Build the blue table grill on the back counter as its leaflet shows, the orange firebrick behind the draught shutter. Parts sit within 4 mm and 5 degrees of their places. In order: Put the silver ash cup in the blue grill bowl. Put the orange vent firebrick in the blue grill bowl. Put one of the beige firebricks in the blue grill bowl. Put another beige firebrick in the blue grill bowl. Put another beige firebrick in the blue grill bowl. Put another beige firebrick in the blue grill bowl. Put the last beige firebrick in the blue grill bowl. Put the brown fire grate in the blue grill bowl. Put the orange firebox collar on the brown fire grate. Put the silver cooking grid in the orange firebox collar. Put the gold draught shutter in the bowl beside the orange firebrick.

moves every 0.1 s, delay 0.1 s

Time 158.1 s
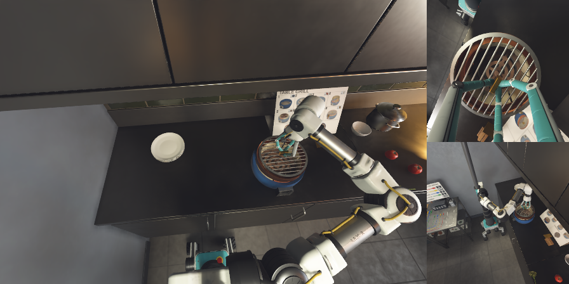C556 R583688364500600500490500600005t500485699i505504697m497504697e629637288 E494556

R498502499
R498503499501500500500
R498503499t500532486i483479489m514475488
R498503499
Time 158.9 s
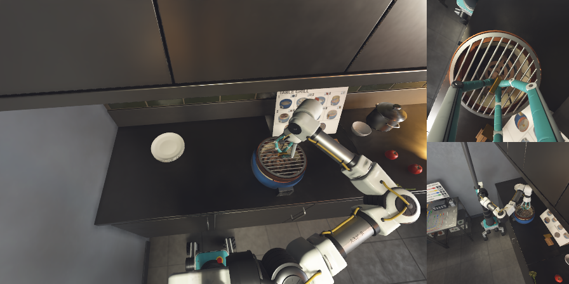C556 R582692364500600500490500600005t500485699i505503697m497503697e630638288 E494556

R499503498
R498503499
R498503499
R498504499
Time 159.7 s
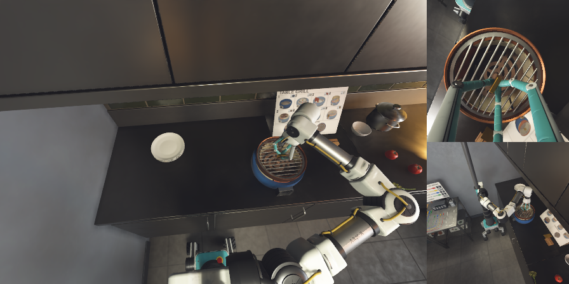C556 R582696365500600501490499600005t500484699i505503697m496503697e630640288 E494556

hold
R499497499t500533485i486477489
hold
hold
hold
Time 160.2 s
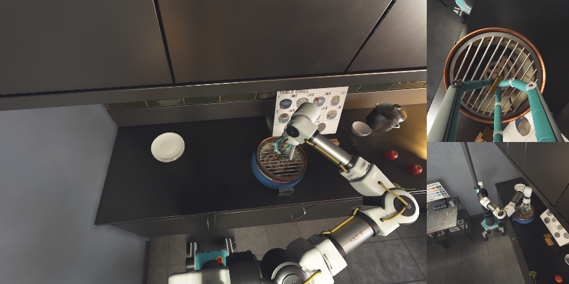C556 R583696365500600500490500600005t500484699i505503697m496503697e630640288 E494556

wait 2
R499498498t500523492i489488494m511488494
Rt500505499i498496499m502496499
R499496498t500499500i501500500m499500500
R499494498t500498500i501500500m499500500
R499486498t500498499i502500499m498500499
R499479498i502500499m498500499
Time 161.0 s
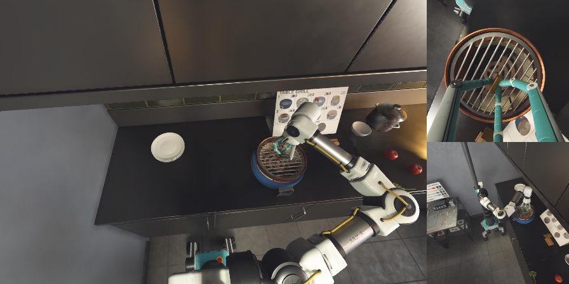C556 R583694364500600500490500600011t500481699i507505698m495505698e630640288 E494556

R498475499t500494500i509504500m490504500
R498477499t500490501i515508502m482508502
R499485499t500493501i512507502m486507502
R499492499t500498500
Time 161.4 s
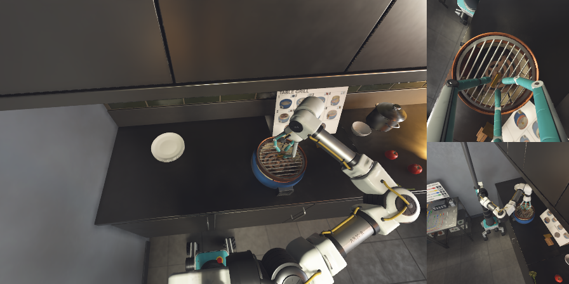C556 R583687365500600500490500600038t500472699i521512699m479512699e630637289 E494556

Rt500501500
hold
hold
hold
B500498500
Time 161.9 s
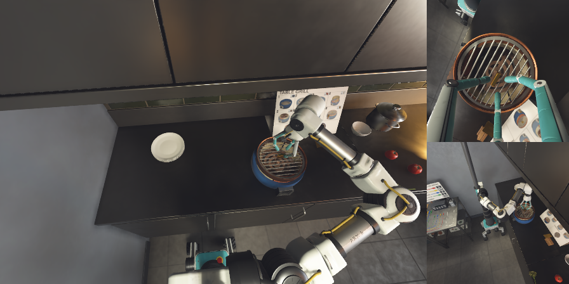C556 R583687365500600500490500600039t500473699i522513699m477513699e629637289 E494556

B500494500
B500487500
B499479500
B499471500
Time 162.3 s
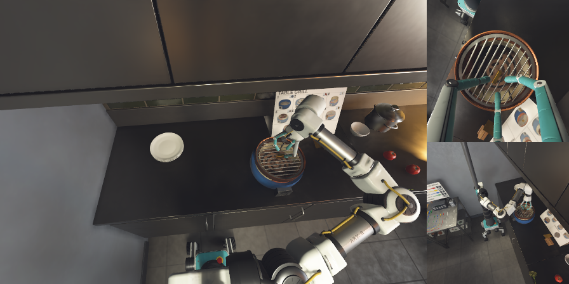C556 R585686365500600500490500600039t500473699i522513699m477513699e633638289 E494556

B499465500
B499459500
B499454500
B499450500
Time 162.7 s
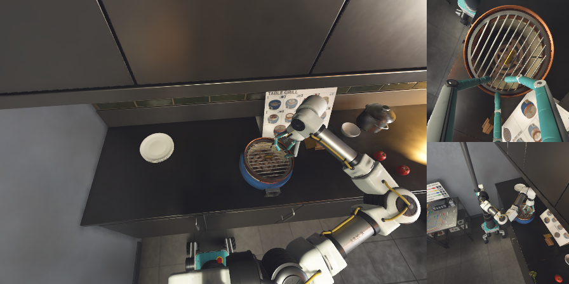C556 R585687365500600500490500600039t500473699i522513699m477513699e632638288 E494556

B498446500
B498442500
B498439499
B498437499
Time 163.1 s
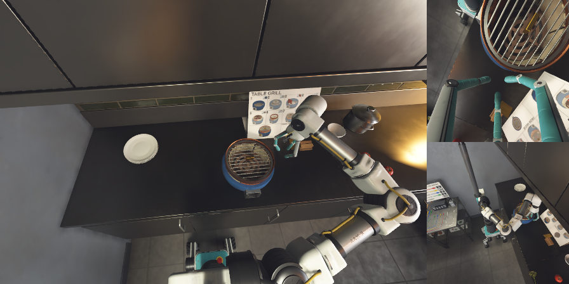C556 R584687365500600500490500600039t500473699i522513699m477513699e632638288 E494556

B498435500
B499435500
B499436500
B498438500
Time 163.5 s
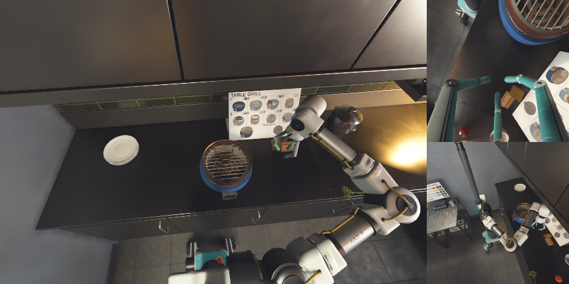C556 R583687365500600500490500600039t500473699i522513699m477513699e630638288 E494556

B498440500
B498442500
B498446500
B499451500
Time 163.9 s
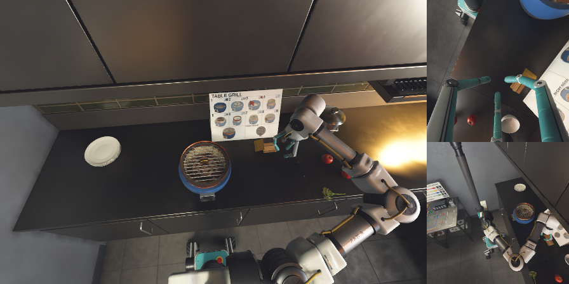C556 R582687365500600500490500600039t500473699i522513699m477513699e629637289 E494556

B499456499
B499461499
B499467500
B499473500
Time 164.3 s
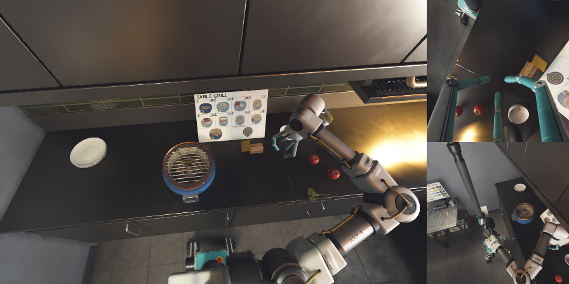C556 R581687364500600500490500600039t500473699i522513699m477513699e628637289 E494556

B499480500
B500488500
hold
hold
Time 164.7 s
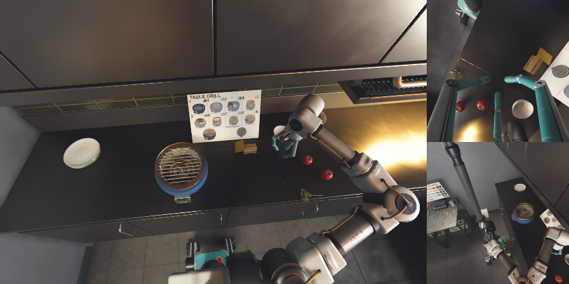C556 R580687364500600500490500600039t500473699i522513699m477513699e626637289 E494556

hold
hold
hold
hold
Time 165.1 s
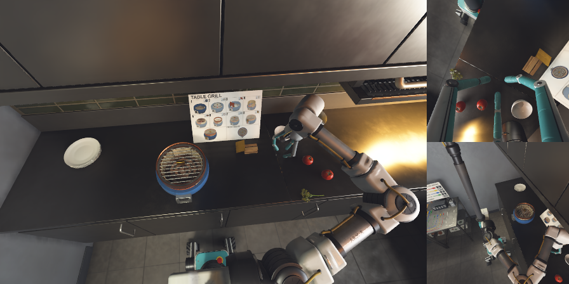C556 R582687365500600500490500600039t500473699i522513699m477513699e629637289 E494556

hold
hold
hold
hold
R495504508500492503500t500504500i497498500m504498500
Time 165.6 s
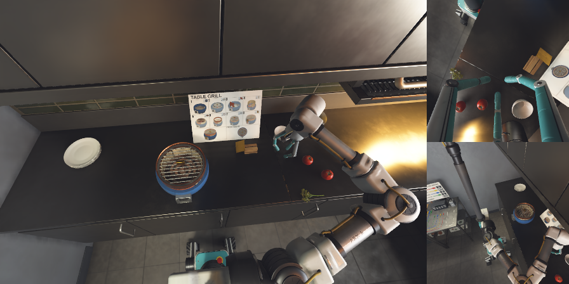C556 R583687365500600500490500600039t500473699i522513699m477513699e630637289 E494556

R491510517499484507500
R487517528499475511500t500501500i499500500m501499500
R484521534500470513500t500506499i491495498m508495498
R483523537502467514500t500501500i499500500m501500500
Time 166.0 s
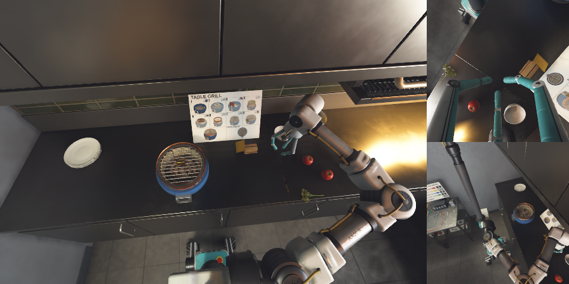C556 R579691371491600498471499596033t500477699i520511699m481511699e627638294 E494556

R483524538504466515500t500504499i495497499m505497499
R482524538505466516500t500498501i504502501m496502501
R482524539506466516500m497502501e480511527
R482524539508467516500e477511530
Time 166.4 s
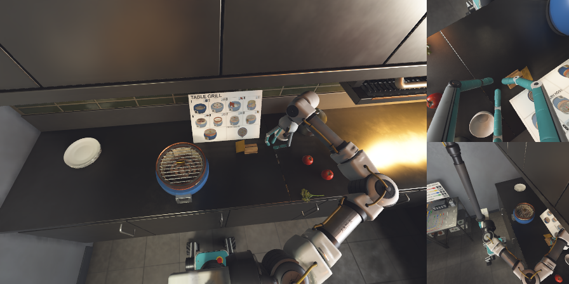C556 R573699384475597494437488577027t500479699i517510699m483509699e621642303 E494556

R482524539509467517500e475513530
R482525537511468517500
R481525536512469517500
R479526531513470517500
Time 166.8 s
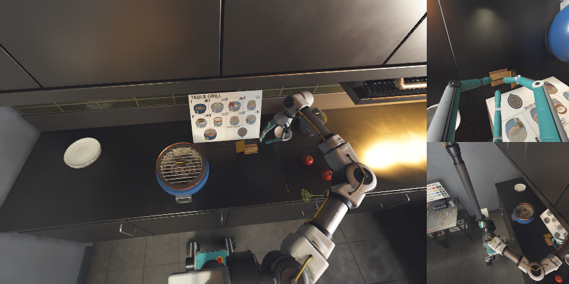C556 R566708397459591491418468547030t500478700i519511699m481511700e611647314 E494556

R477527526514471517500
R475527518515472517500
R474526512515475516500
R476523506514479514500
